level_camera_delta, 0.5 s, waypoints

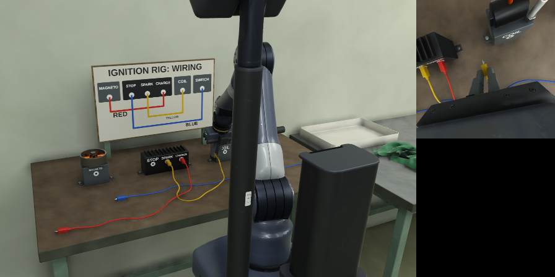R 38 607 1384, -14 94 32, 92 1 39, 12. Base. Camera 688, 1 37 93, 100 -2 0

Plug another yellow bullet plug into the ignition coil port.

R505504511500497500488 B500500500
